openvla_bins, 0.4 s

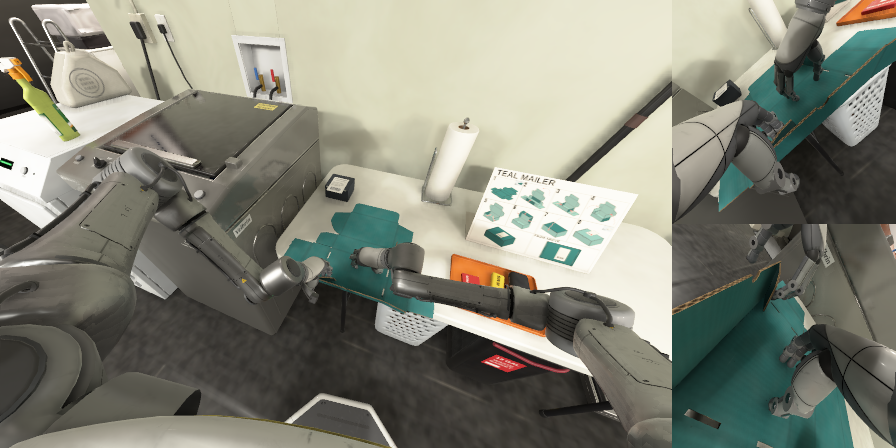R 112 162 823, 8 44 90, -91 -32 24, 59, tips 13 14 134, 25 89 135, 6 89 135, -11 89 131. L -55 200 752, 3 68 73, -52 64 -57, 60, tips 12 -13 134, 25 -90 136, 6 -89 135, -11 -89 131. Base. Head 11 46. Camera 1467, 0 -69 -72

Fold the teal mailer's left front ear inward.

128 128 128 128 128 128 156 128 128 128 128 128 128 128 128 128 128 128 128 128 128 128 129 127 129 147 128 128 128 128 128 127 128 128 128 128 128 128 128 128 128 128 128
